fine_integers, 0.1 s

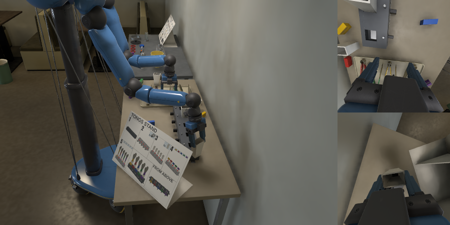R 562 -499 180, 16 -26 -95, -85 -53 0, 57. L 464 5 177, 0 0 -100, -100 5 0, 79. Base. Camera 299 -1364 992, 10 81 -58, 99 -10 4
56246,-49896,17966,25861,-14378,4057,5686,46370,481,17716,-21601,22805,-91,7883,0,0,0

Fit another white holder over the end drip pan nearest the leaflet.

56259,-47898,18998,24453,-16195,3892,4728,46375,483,17731,-21603,22808,-95,7883,-10,11,0
